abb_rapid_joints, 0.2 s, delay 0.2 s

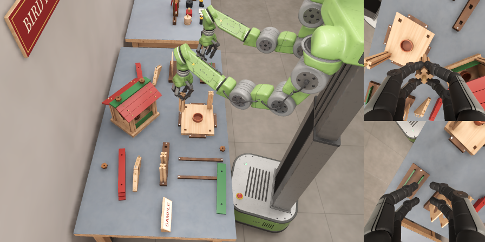R joints 10 -7 74 38 131 133 69, 528 -273 201, 0 0 -100, 60 80 0, 22, tips 18 -19 147, 18 19 146, -18 19 146, -18 -19 147. L joints -17 17 37 56 54 -142 -67, 569 54 196, 1 1 -100, 75 66 1, 0, tips 19 6 146, 18 -8 146, -18 -6 146, -18 7 146. Torso joints 822. Base. Camera 290 1022 1254, 17 -60 -78, -96 -29 1
T_ROB_R: MoveAbsJ [9.7,-7.4,74.3,38.2,131.4,132.7,68.8], vmax, fine, tool0;
T_ROB_R: g_MoveTo 22.1;
T_ROB_R: Set_thumb [18.4,-19.3,146.7];
T_ROB_R: Set_index [18.4,18.8,146.4];
T_ROB_R: Set_middle [-18.4,18.8,146.4];
T_ROB_R: Set_ring [-18.4,-18.8,146.7];
T_ROB_L: MoveAbsJ [-16.8,17.1,36.8,56.2,54.4,-141.6,-66.8], vmax, fine, tool0;
T_ROB_L: g_MoveTo 0.0;
T_ROB_L: Set_thumb [19.3,6.1,145.5];
T_ROB_L: Set_index [18.4,-8.1,145.6];
T_ROB_L: Set_middle [-18.4,-6.3,145.7];
T_ROB_L: Set_ring [-18.4,6.5,145.9];
Set_torso [822.4];
Set_base [0.0,0.0,0.0];

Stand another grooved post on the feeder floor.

T_ROB_R: MoveAbsJ [9.7,-7.7,75.7,37.1,131.4,132.8,68.7], vmax, fine, tool0;
T_ROB_R: g_MoveTo 21.9;
T_ROB_R: Set_thumb [18.4,-18.9,147.1];
T_ROB_R: Set_index [18.4,19.1,147.0];
T_ROB_R: Set_middle [-18.4,19.1,147.0];
T_ROB_R: Set_ring [-18.4,-19.1,146.8];
T_ROB_L: MoveAbsJ [-24.5,24.2,29.7,49.9,46.8,-130.0,-49.6], vmax, fine, tool0;
T_ROB_L: Set_thumb [18.1,-10.2,136.8];
T_ROB_L: Set_index [18.4,15.8,132.7];
T_ROB_L: Set_middle [-18.4,17.1,132.2];
T_ROB_L: Set_ring [-18.4,-17.8,132.4];
Set_torso [819.0];
Set_base [-0.1,-0.1,0.0];
